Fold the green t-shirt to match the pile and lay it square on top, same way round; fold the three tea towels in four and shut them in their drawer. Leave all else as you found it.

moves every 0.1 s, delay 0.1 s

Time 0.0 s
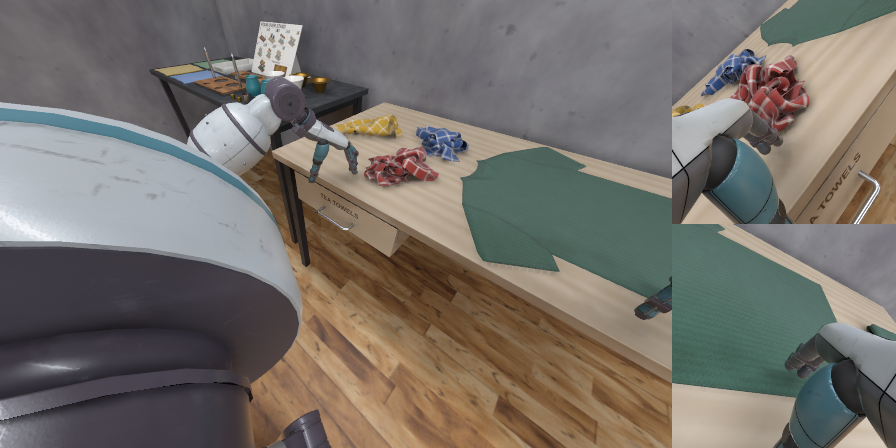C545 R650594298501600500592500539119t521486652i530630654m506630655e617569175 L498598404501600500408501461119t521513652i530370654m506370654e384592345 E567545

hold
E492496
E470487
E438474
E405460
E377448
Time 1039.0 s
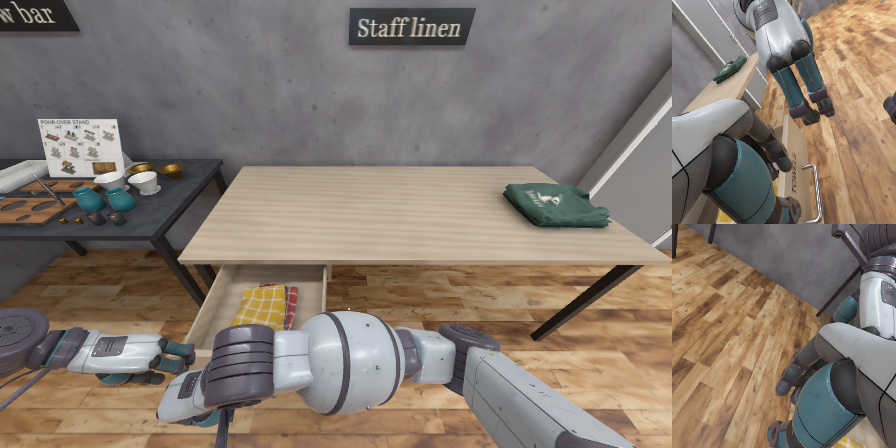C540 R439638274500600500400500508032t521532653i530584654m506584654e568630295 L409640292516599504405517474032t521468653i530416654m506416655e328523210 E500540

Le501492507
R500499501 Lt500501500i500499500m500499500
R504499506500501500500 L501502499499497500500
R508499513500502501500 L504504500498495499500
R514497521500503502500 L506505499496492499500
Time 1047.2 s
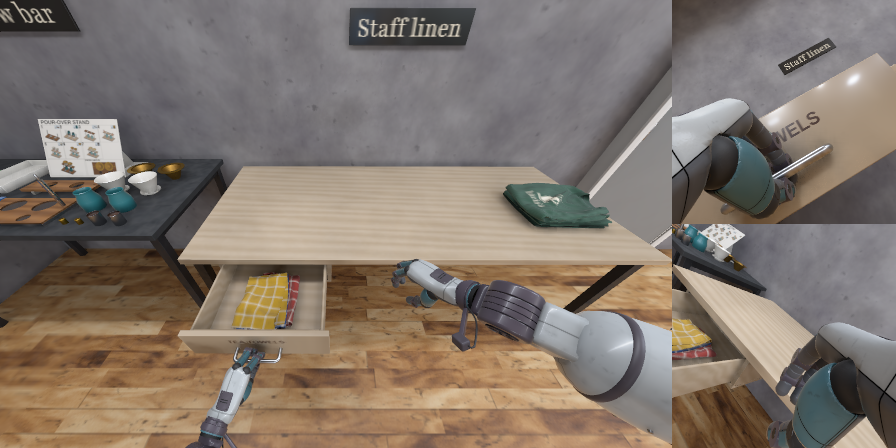C540 R547633339480593532451463579032t521532653i530584654m506584654e662589230 L437696322518554583489584448000t522447651i532436653m507439650e358622201 E500540

L500496527
L500496526
L500496526
L500496527
L501496527
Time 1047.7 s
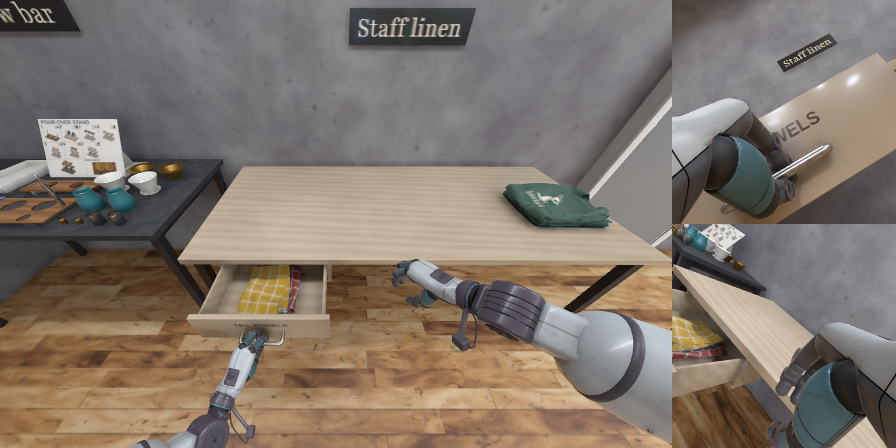C540 R547633339480593532451463579032t521532653i530584654m506584654e662589230 L437696335518554583489584448000t522447651i532436653m507439650e361626207 E500540

L500496527
L500496526
L500496527
L500496527
L500496527
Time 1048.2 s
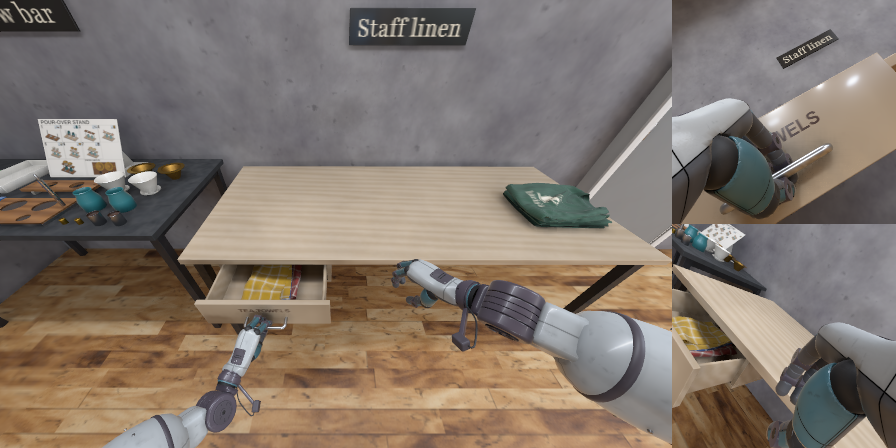C540 R547633339480593532451463579032t521532653i530584654m506584654e662589230 L437696348518554583489584448000t522447651i532436653m507439650e365630214 E500540

L500496527
L500495527
L500495527
L500496526
L500496525
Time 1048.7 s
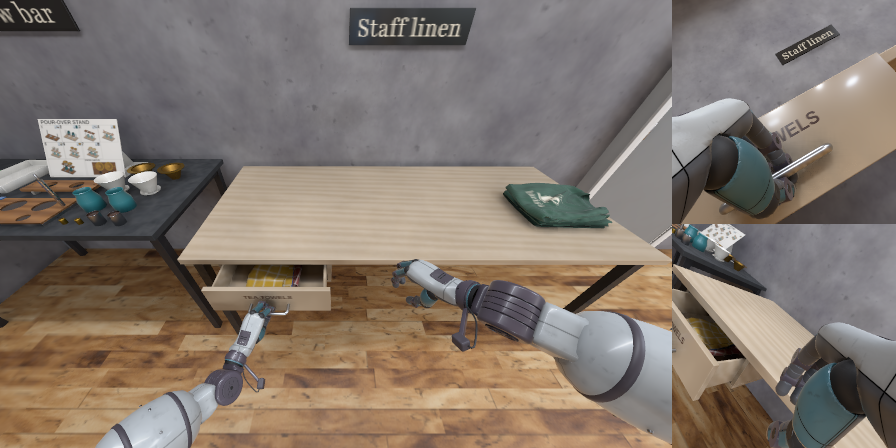C540 R547633339480593532451463579032t521532653i530584654m506584654e662589230 L437696361518554583489584448000t522447651i532436653m507439650e369633222 E500540

L500495523
L500495522
L500495519
L500496517
L500495514
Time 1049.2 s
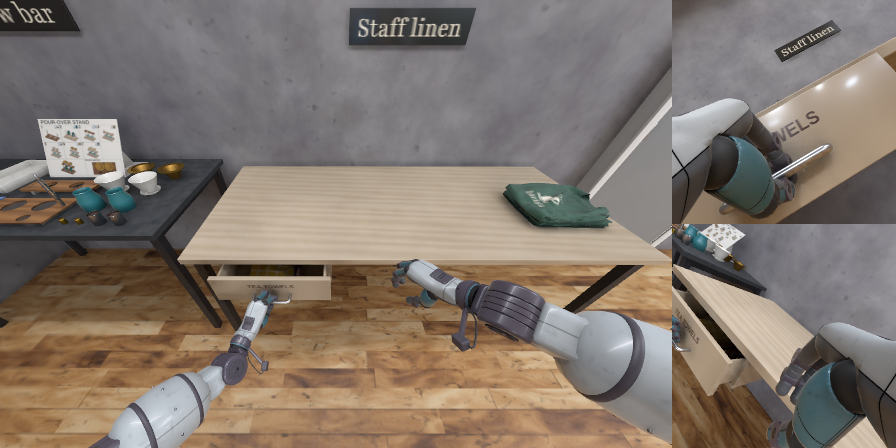C540 R547633339480593532451463579032t521532653i530584654m506584654e662589230 L437696371518554583489584448000t522447651i532436653m507439650e372635228 E500540

L500495512
L500496509
hold
hold
hold
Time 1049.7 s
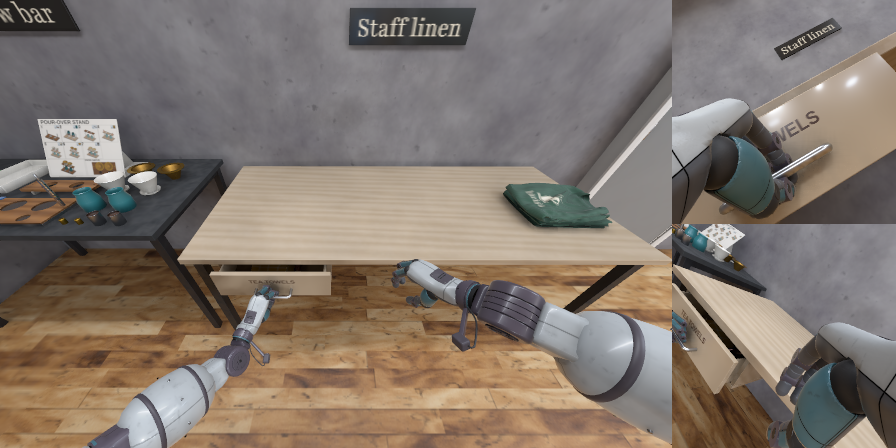C540 R547633339480593532451463579032t521532653i530584654m506584654e662589230 L437696375518554582489584447000t522447651i532436653m507439650e373635231 E500540

L500495503
L500495505
L500495507
L500495507
L500495507
L500495507
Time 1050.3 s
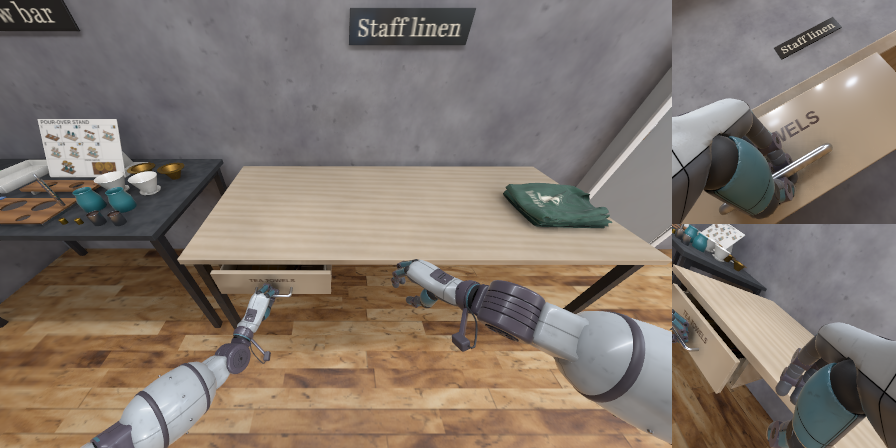C540 R547633339480593532451463579032t521532653i530584654m506584654e662589230 L437696377518554582489584448000t522447651i532436653m507439650e374636232 E500540

L500495507
L500495507
L500495507
L500495508
L500495508
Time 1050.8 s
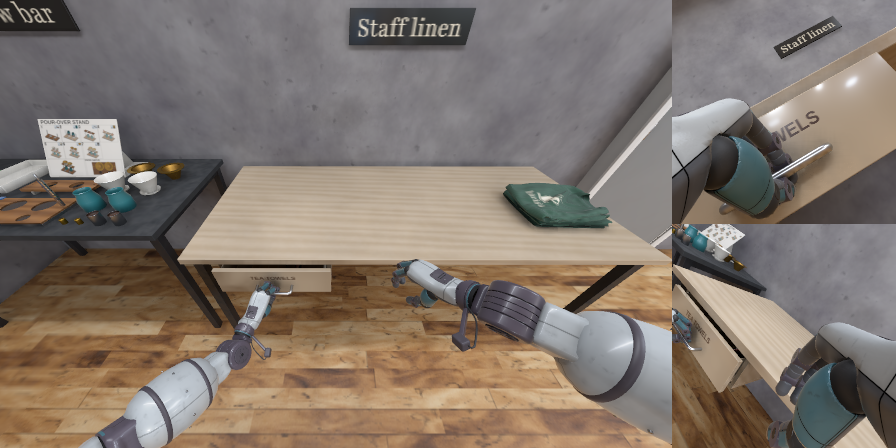C540 R547633339480593532451463579032t521532653i530584654m506584654e662589230 L437696380518554583489584448000t522447651i532436653m507439650e375636234 E500540

L500495507
L500495507
L500495507
L500495507
L500495506
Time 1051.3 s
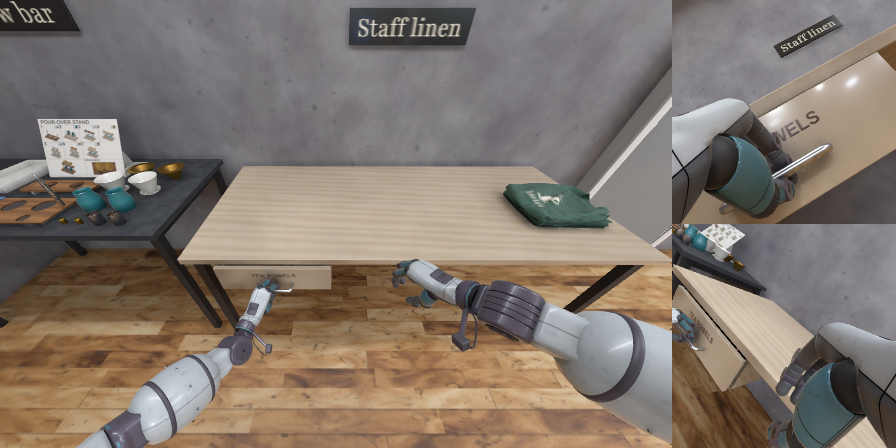C540 R547633339480593532451463579032t521532653i530584654m506584654e662589230 L437696383518554583489584448000t522447651i532436653m507439650e376636236 E500540

L500495505
L500495504
L500495505
L500495505
L500495505
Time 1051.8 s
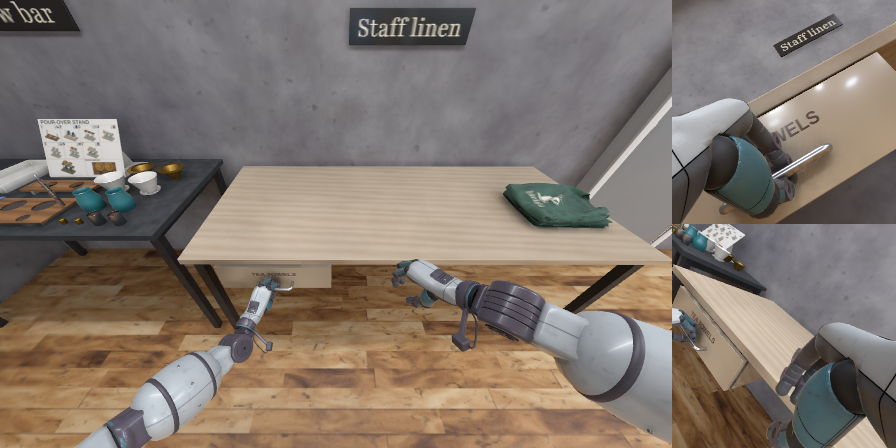C540 R547633339480593532451463579032t521532653i530584654m506584654e662589230 L437696384518554583489584448000t522447651i532436653m507439650e377637237 E500540

L500495505
L500495505
L500495505
L500495504
L500495504
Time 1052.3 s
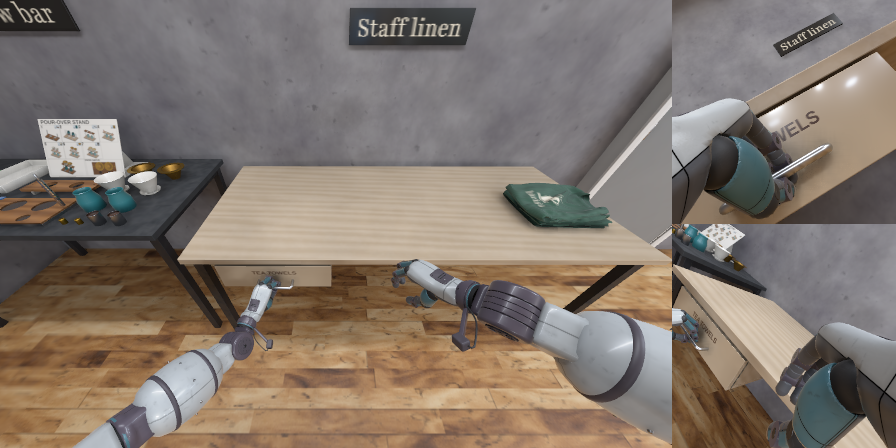C540 R547633339480593532451463579032t521532653i530584654m506584654e662589230 L437696386518554583489584448000t522447651i532436653m507439650e377637239 E500540

L500495505
L500495505
L500495505
L500495504
L500495505
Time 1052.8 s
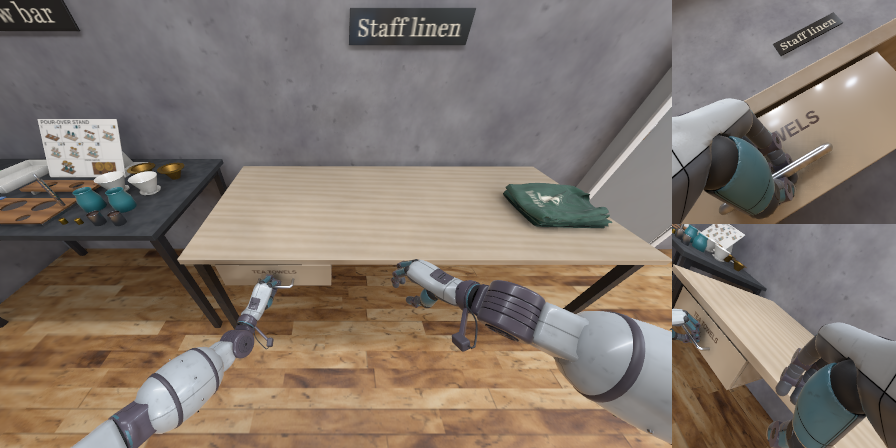C540 R547633339480593532451463579032t521532653i530584654m506584654e662589230 L437696387518554582489584447000t522447651i532436653m507439650e378637240 E500540

L500495506
L500495506
L500500500m500503499
hold
hold
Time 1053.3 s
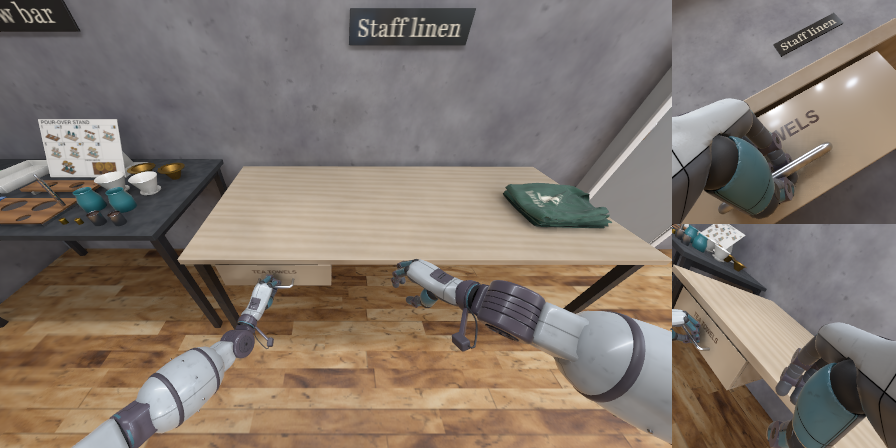C540 R547633339480593532451463579032t521532653i530584654m506584654e662589230 L437697388518553583489585448000t522446651i532436653m506439651e378637240 E500540

Lt504472487
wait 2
Lt503474487i497519491
Lt502484493i498512495m500499500
Lt500500499i499501499m500493502
Lt500509502i499494501m500490504
Lt499509502m499489504
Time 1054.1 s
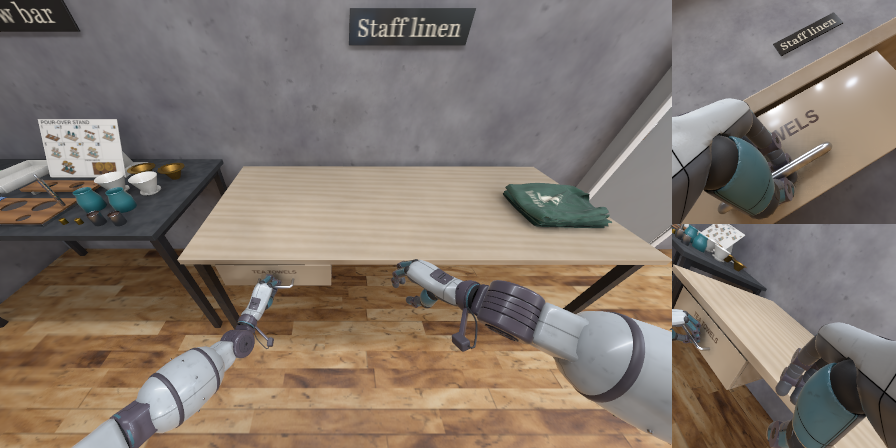C540 R547633339480593532451463579032t521532653i530584654m506584654e662589230 L437697388517554583489584448000t522449651i531433654m506437651e378637240 E500540

Lm499489504
Lt500504501i499497500m499487504
Lt500504500i499496500m499485504
Lm499483504
L500498503m499483504
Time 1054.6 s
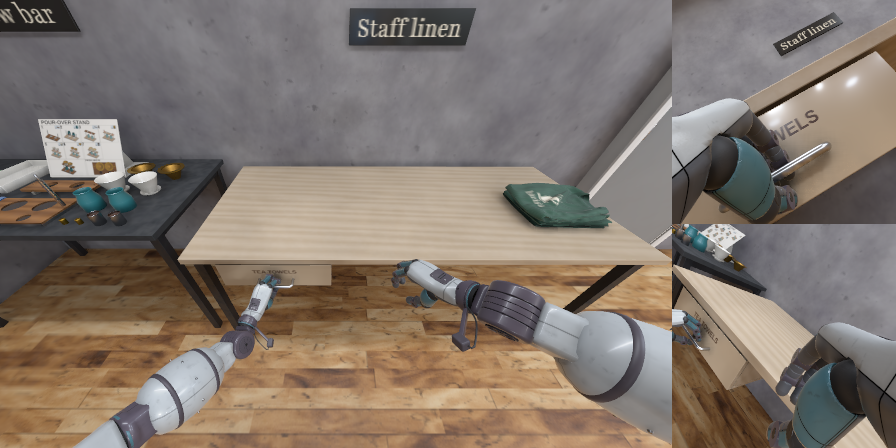C540 R547633339480593532451462579032t521532653i530584654m506584654e662589230 L437697387517554583489584448008t521458653i530426655m506432652e378637240 E500540

Li500499500m499482505
Lt500503500i500497500m499480505
Lm500479505
Lm500479505
Lt500502500i500498500m500478505
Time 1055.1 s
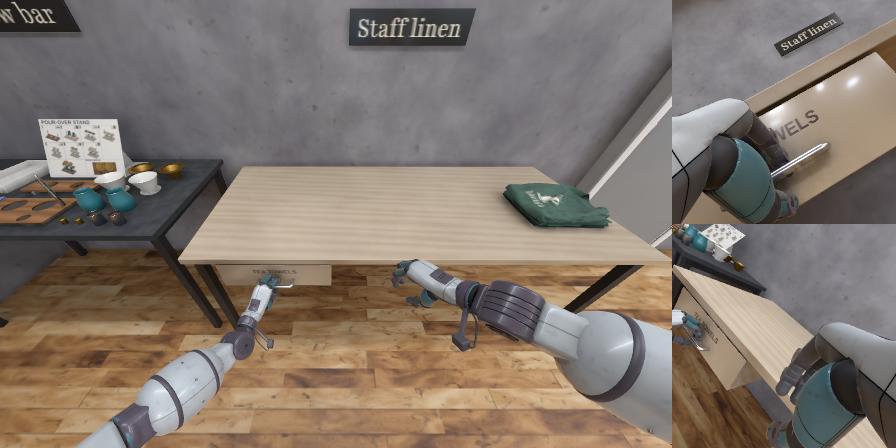C540 R547633339480593532451462579032t521532653i530584654m506584654e662589230 L437697386517553583489585448016t521461653i530423655m506426653e378637239 E500540

L500497505t501503500i500497500m499476505
L500496504i500498500m499476505
L500496504t500505500i500495500m499473504
L500496504t500502500i500498500m499476504
L499495503t500504500i500495500m499474503
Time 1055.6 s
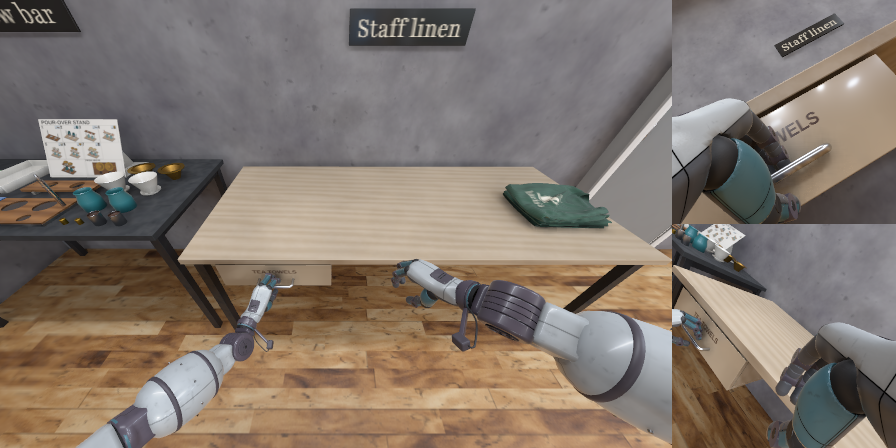C540 R547633339480593532451462579032t521532653i530584654m506584654e662589231 L437696385517553583489585448028t521466653i530418655m506417654e378637238 E500540

L499495503t500502500i500498500
L499495503t500505500i500495500m499475502
L499495503t500504500m499477503
L499495502
L499496502t500502500
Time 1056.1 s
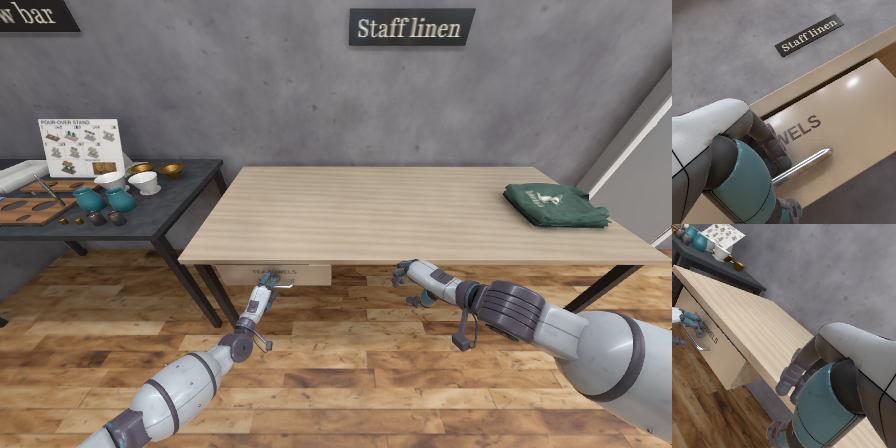C540 R547633339480593532451462579032t521532653i530584654m506584654e662589230 L437695384517553583489585448040t521471653i530413655m506407654e376637236 E500540

Lm499483503
Lm499486503
Lm499487503
Lm499489503
Rt500497500i500502500m500503500 L499497503t501498500i500501500m500494501
R500500500t500494500i500505500m500506500 L498495499t501493499i500504499m500501500
R500499499t500491500i500508500m500509500 L497492494t500502500i500498500m500503500
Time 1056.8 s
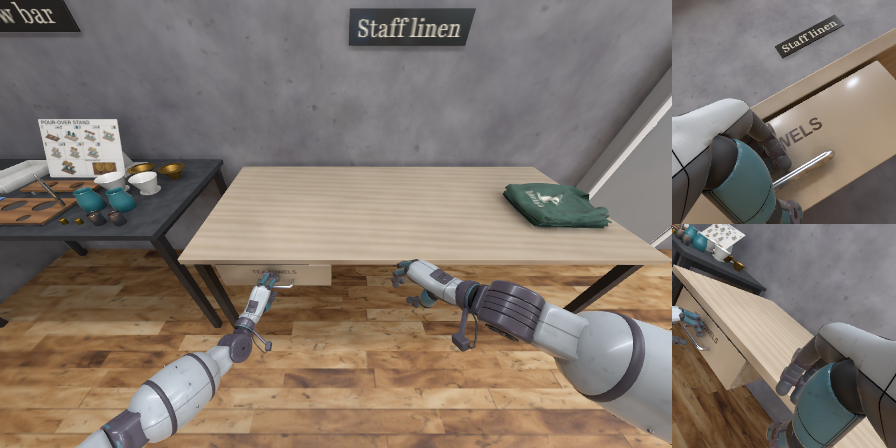C540 R547633339480593532451462579037t521530653i530587654m506587654e662589230 L436693383517553583489585448039t522469653i530414654m506406655e376636235 E500540

R500499497t500490500i500510500m500510500 L496491486t500503500i500498500m500506499
R500499496t500499500i500501500m500499500 L496488480t500507501i500494501m500502500
R500498496t500499500i500501500m501500500 L496487477t500508500i500493500m500496500
R500498495t500497500i500503500m500503500 L496486476t500510500i500491500m500491500e484489482
R501500495t500492500i500508500m500509500 L496487475t500511500i500490500m500490500e483488482
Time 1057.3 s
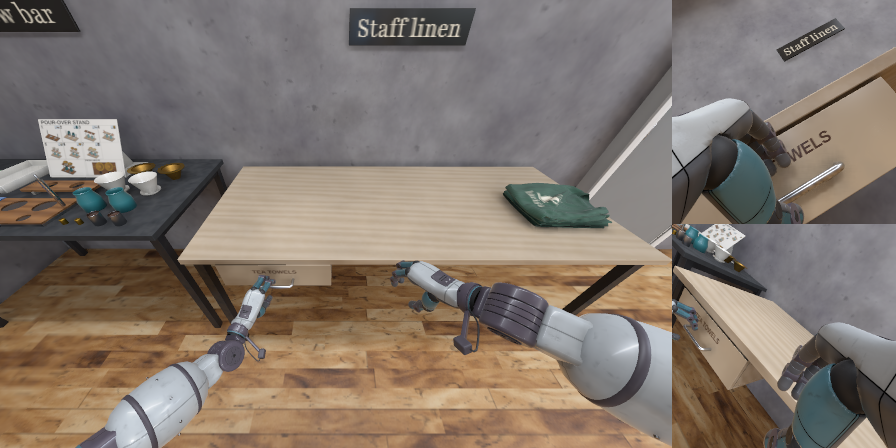C540 R547633337480593532451462579051t521522653i530594654m506594654e662588229 L434687373517554582489584447052t521478653i530406655m506405655e369633226 E500540

R501500495t500499500i500501500m500501500 L495487475t500500501i500501500m500501500e485488481
R501500494t500498500i500501500m500501500 L496487475500501500500t500500501i500500499m500501500e486489480
R501499493t500496500i500504500m500504500 L496484478499501500500t500502500i500497500m500497500e485487481
R501501494501501500500t500491500i500508500m500509500 L496485478496501501500t500508499i500491500m500491500
R502500495502502501500t500489500i500510500m500510500 L496482479494502501500t500510499i500490500m500489500
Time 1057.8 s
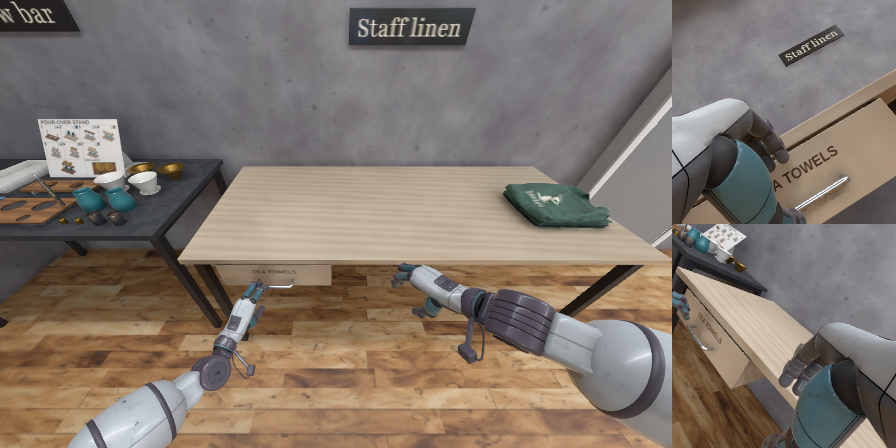C540 R547633334480592533451462579067t521515653i530602655m506602655e663586226 L432680360518556581488583445065t521485653i530399655m506399655e361626215 E500540

R502501494502502501500t500489500i500511500m500511500 L496482479494502502500t500511500i500490500m500489500
R501502494501502501500t500489500i500511500m500511500 L497481479494502502500t500511500i500489500m500489500
R501502494501502501500t501490500i500510500m500510500 L497481479493502501500t500511500i500490500m500490500
R502502495 L497480480493502501500
R502503495502501500500 L497479481494502502500
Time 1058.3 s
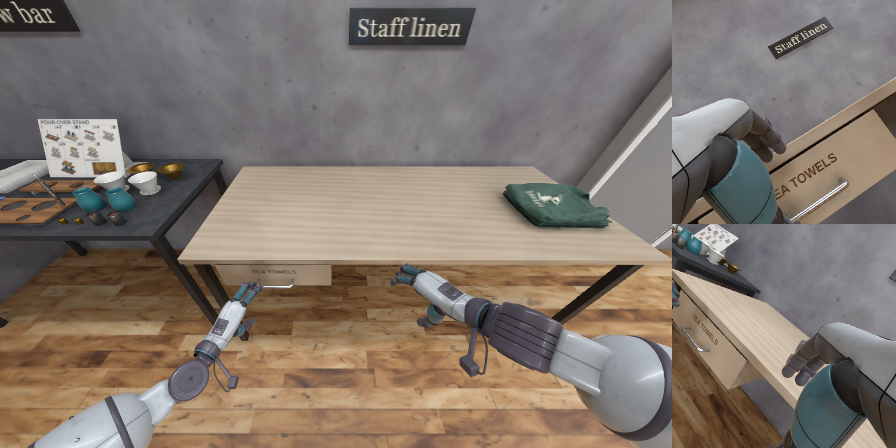C540 R548634331479591535455459579099t521498653i530618655m506618655e664586222 L430670348519567572483574435098t521501653i530383655m506383655e351613206 E500540

R502503495502502501500 L497479482494502502500
R501503495 L497481484494501501500
R501502496501501500500 L498483487495501501500
R501502497501501500500 L499487491496501501500
R501502498 L499491494498501501500
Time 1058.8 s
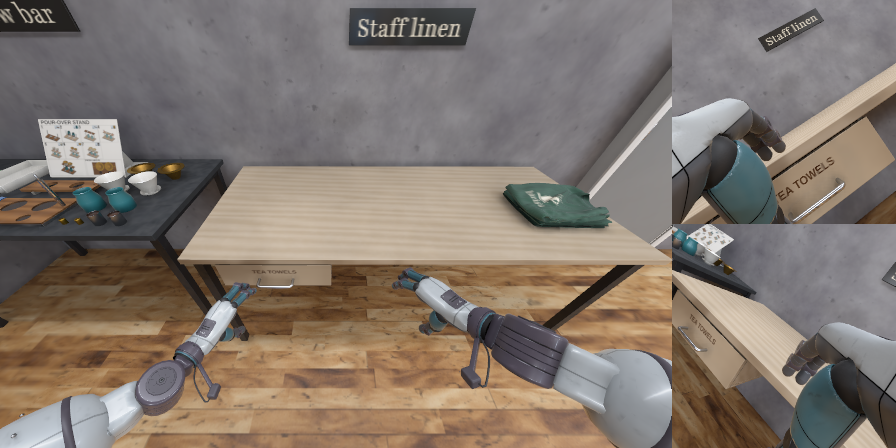C540 R549635329479590538457457579100t522497653i530618655m506618655e663587217 L429661340519574565480567429100t521503653i530382655m506382655e340596208 E500540

hold
hold
hold
hold
hold
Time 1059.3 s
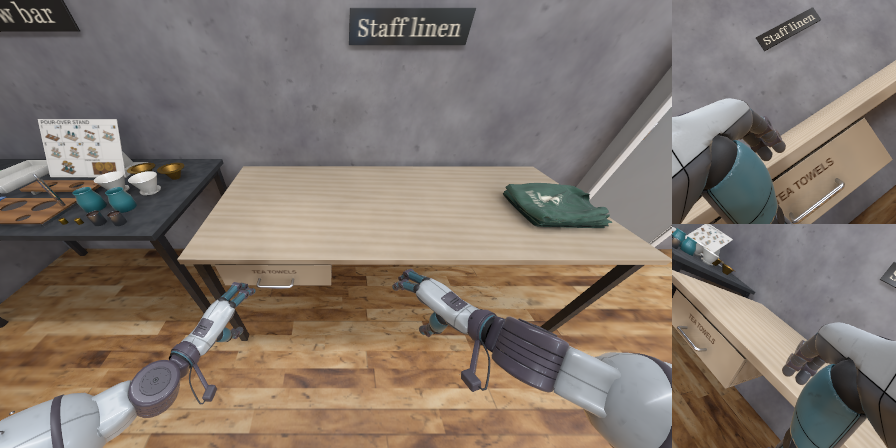C540 R549635329479590538457457579100t522497653i530618655m506618655e663587217 L429660339519574564479567429100t521503653i530382655m506382655e339595208 E500540

hold
hold
hold
hold
hold
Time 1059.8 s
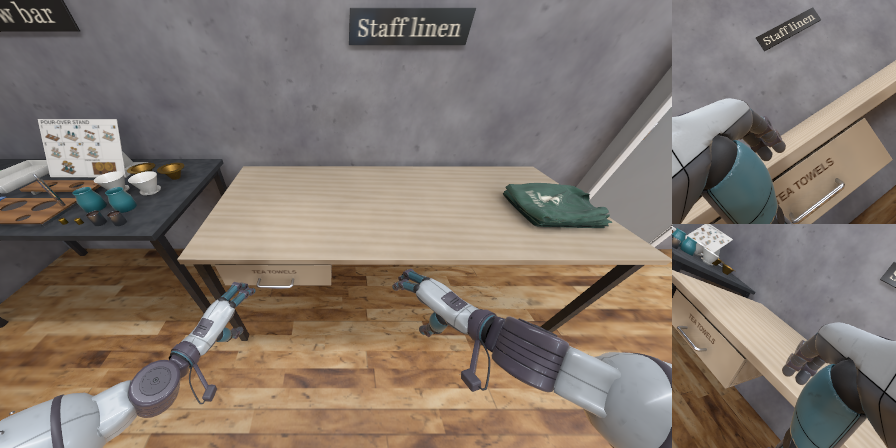C540 R549635329479590538457457579100t522497653i530618655m506618655e663587217 L429660339519574564479567429100t521503653i530382655m506382655e339595208 E500540

done
